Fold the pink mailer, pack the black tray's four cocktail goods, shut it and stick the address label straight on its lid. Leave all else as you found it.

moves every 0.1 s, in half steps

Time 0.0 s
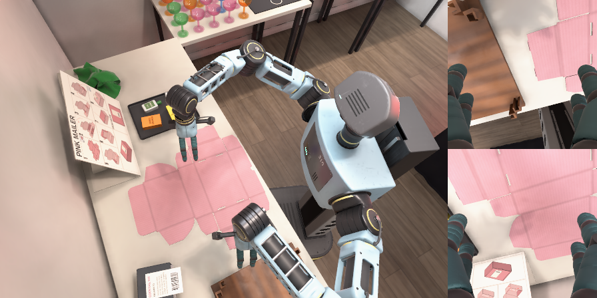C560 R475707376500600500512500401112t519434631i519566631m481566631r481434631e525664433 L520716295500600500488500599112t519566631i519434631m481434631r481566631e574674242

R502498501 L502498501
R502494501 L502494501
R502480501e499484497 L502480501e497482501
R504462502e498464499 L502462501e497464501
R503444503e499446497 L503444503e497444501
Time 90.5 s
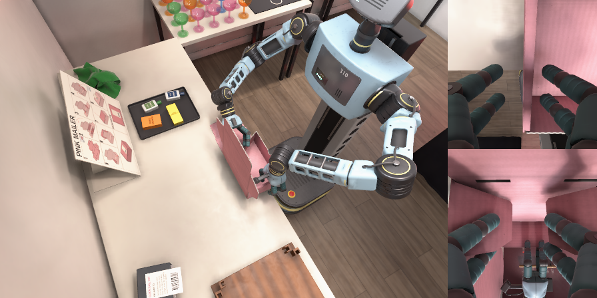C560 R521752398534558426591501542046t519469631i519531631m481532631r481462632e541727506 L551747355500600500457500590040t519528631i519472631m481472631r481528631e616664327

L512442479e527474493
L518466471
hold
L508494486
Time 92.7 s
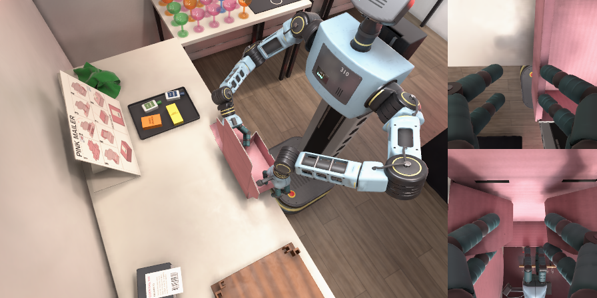C560 R522752399534558426591501543046t519469631i519531631m481532631r481462632e541726505 L553745351499600501457499590038t519526630i519472631m481472631r481526630e620662325

R500498500 Lt500503502r500502502
R498484504 L503524497
R494464508 L503522497t500504502r500503502
R491436516 L503512497t500505502
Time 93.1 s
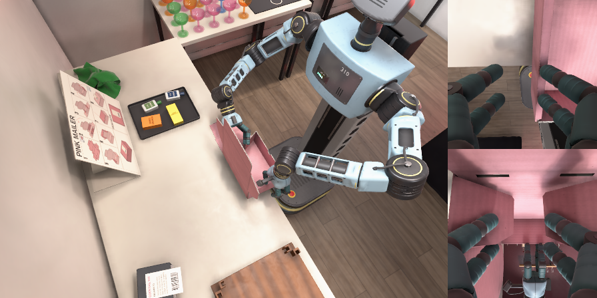C560 R521749400534558426591501542048t519467631i519531631m481532631r481465631e540726506 L553745351498600502457498590037t519526631i519472631m481472631r481526630e621663325

R489420519t500490500i500509500m500509500r500493500 L503502497r500504502
R493434516t500488500i500514500m500513500r500489500 L501484503t500505502r500504502
R496458509 L499468508t500505501r500503502
L498466510
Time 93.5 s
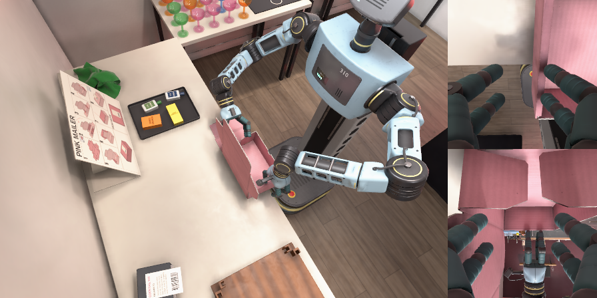C560 R520740402534558426591501542071t519455631i519543632m481543631r481456632e538723508 L553742351500600501457499590043t519531632i519472631m481472631r481530632e621662325

Rt500498500i500504500m500504500r500497500 Lt500499499r500499499
Lt500497499r500498499
L503496503
hold
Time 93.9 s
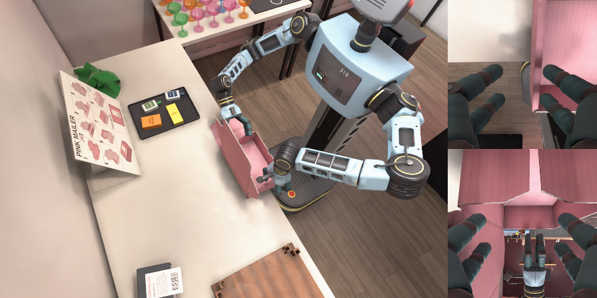C560 R520739402534558426591501542075t519454631i519545632m481546631r481455632e538723509 L553740352500600500457500590040t519529631i519472631m481472631r481529631e620661325

hold
hold
hold
R503498503
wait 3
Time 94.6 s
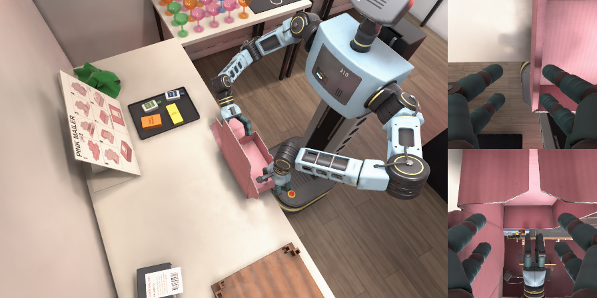C560 R520739402534558426591501542075t519454631i519545632m481546631r481455632e538723509 L553740352500600500457500590040t519529631i519472631m481472631r481529631e620660325

R506500545499508497500t500505500i500496500m500495500r500504500e518500541 L483490527495498511500t500506500i500494500m500494500r500505500
R513502587501514494500i500491500r500509500e537490587 L465484557489498524500t500512500i500488500m500488500r500511500e471480515
R515502626502520490500t500505500m500495500e553474625 L446484579482498534500e455474526
R518504640502522490500t500505500i500496500m500495500r500504500e561456636 L439494585481500537500t500506500
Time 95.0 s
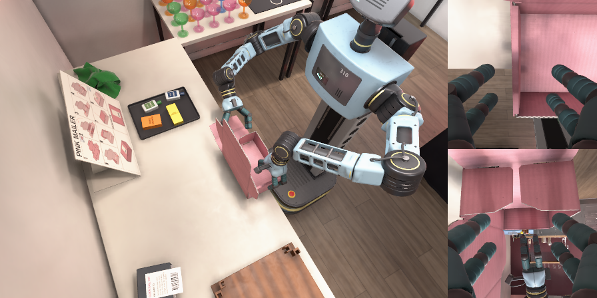C560 R521740415530557423594498535062t519460631i519538632m481541631r481462632e542721520 L547738359489599494456500590061t519539631i519462631m481462631r481537632e617658327

R519506643503524488500t500505500i500497499m500495500r500503499e570440635 L434520573480500539500
R519512636501524487500t500503500i500496499m500495500r500504499e581432627 L431546554482500540500
R523532627500528487500t500510499i500483497m500483498r500517497e598442608 L439568538486500535500
R527556615498534486500t500504500i500495500m500495500r500505500e620466583 L451582526489500530500
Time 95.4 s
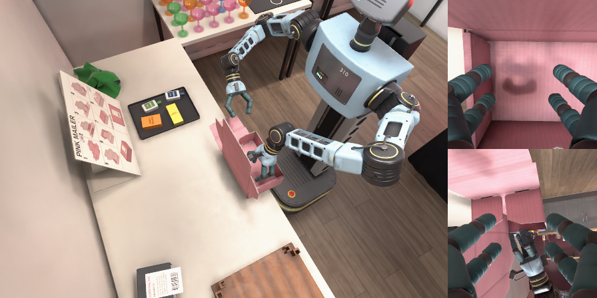C560 R524742436522555419597491521046t519467631i519529630m481531631r481471630e555712540 L536745368470594484455501589063t519540631i519460631m481460631r481539631e607658333

R526580606496540485500t500499500i500503500m500502500r500497500 L470586517
R525594599493544486500i500508501r500492501 L487586509
R516606584494538495500 L497570503
R504614568492528507500 L501554498
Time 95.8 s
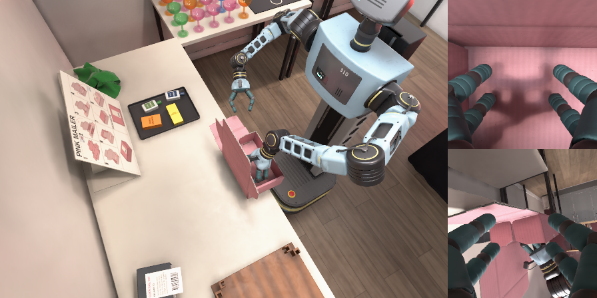C560 R526755450509551414599485502054t519465631i519535631m481535631r481465631e577712547 L533757370464592482455500589063t519540631i519460631m481460631r481539631e600666336

R488618545493514521500 L503538497
R479614526494504528500 L503528497
R483582512496500524500 L503520499r500501500
R489546504
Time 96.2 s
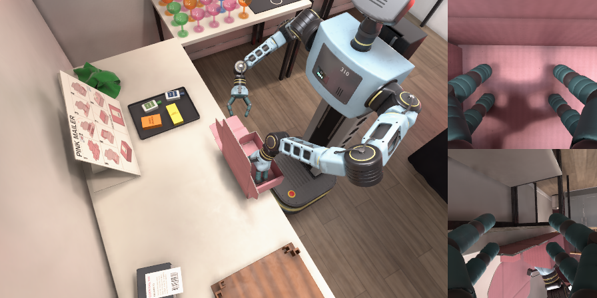C560 R524773456498547412600498497055t519464631i519535631m481536631r481465631e585719542 L532760370463591482455500590063t519540631i519460631m481459630r481538631e600668336

Lr500502500
hold
Lm500501501r500503501
hold
Lr500504501
Lm500501502
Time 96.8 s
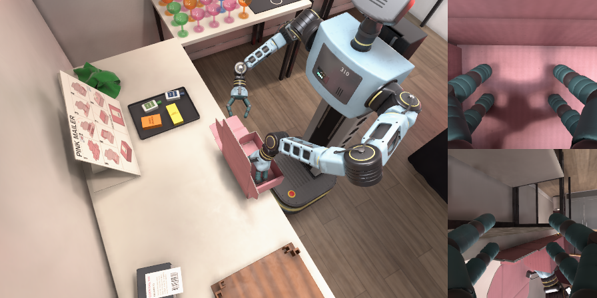C560 R523774456497547412600500497055t519464631i519535631m481536631r481465631e585720541 L532760370464592482455500589063t519540631i519460631m481459630r481538630e599668336

R499500497
Lm500501502r500505502
Lm500501502
R499498497
Lr500506501
L503520497m500501501
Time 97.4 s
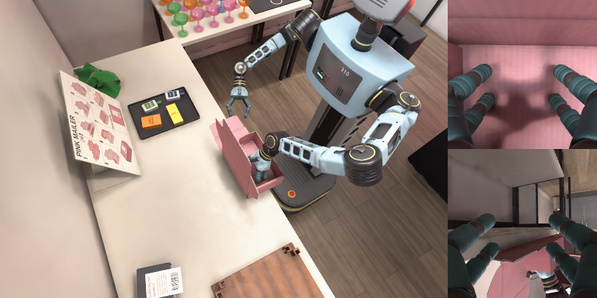C560 R523774456497547412600500497055t519464631i519535631m481536631r481465631e585720541 L532760370464592482455500589063t519540631i519460631m481460632r481539631e599668336

R499500497
R504502486
R513504471 Lr500506501
R521506455 Lr500507500
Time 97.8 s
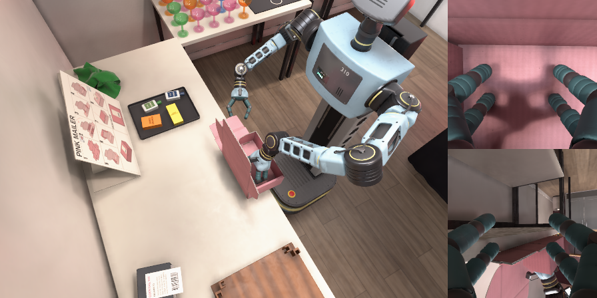C560 R524775453497547412600500497055t519464631i519535631m481536631r481465631e585721541 L533760370464592482455500589063t519540631i519460631m481460632r481539631e599668336

R527508446 Lm500501500
R524486452501496503500
R514446469500492504500
R505406480500482513500e478472525 Lr500507501
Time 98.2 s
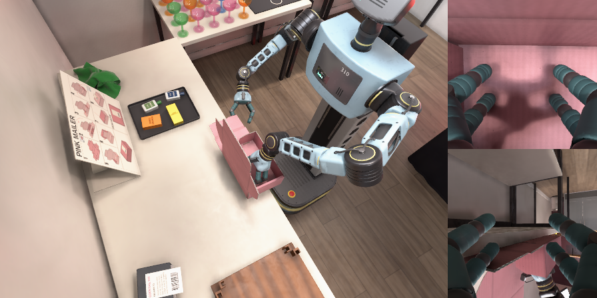C560 R527771447499547412600501499055t519464631i519535631m481536631r481465631e584721540 L533760369464592482455500589063t519540631i519460631m481461631r481540631e600668336

R502384481503470523500e461466528
R499382469505456537500 Lm500500501
R497392454507444552500r500499500
R493408442508436561500
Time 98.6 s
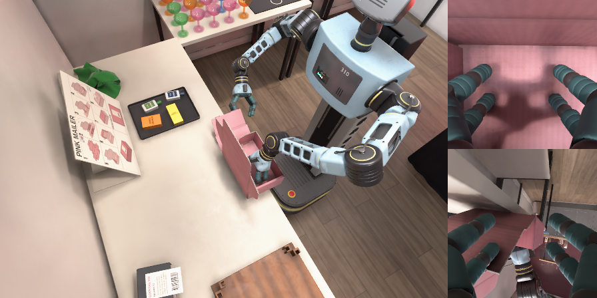C560 R527755443507550414597517518055t519464631i519535631m481536631r481465631e576716544 L533760370464592482455500589063t519540631i519460631m481460631r481539631e600668336

R490426434504430568500 Lm500500501r500508500
R488442429503426572500
R488458426500424572500
R488470424498424572500e404522426
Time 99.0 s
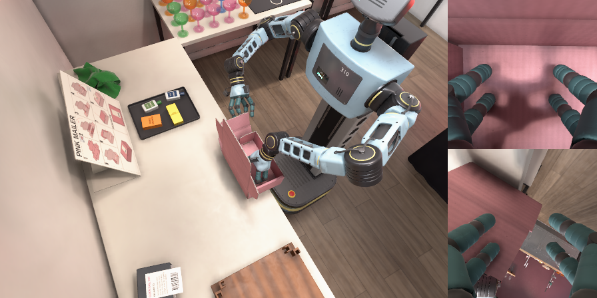C560 R526744431521558422564552556055t519464631i519535631m481536631r481465631e558715539 L533760370464592482455500589063t519540631i519460631m481460631r481539631e600668336

R489480423499424570500r500498500e415528413
R491484419499424570500 Lr500509501
R493490418503424572500
R496496417508426570500 Lm500499501
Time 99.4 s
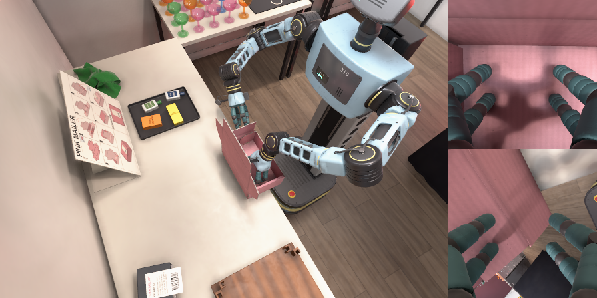C560 R525742419528568433512567573055t519464631i519535631m481536631r481464631e544719525 L533760370464592482455500589063t519540631i519460631m481461631r481539631e600668336

R502504419514428566500
R508514425526438558500
R513524433539452551500
R516534446551468543500r500498501 Lr500510500
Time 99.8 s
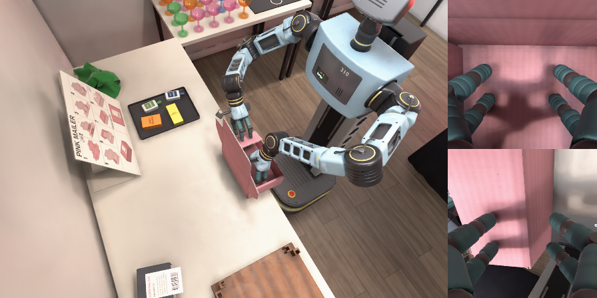C560 R525745409525583450470556577054t519465631i519535631m481536631r481464631e534719507 L533760370464592482455500590063t519540631i519460631m481460631r481539631e600668336

R515542458560482538500r500500501
R511548472565492536500t500499500r500501500
R507548485566498534500
R502538495555502529500e496486408 Lm500498501
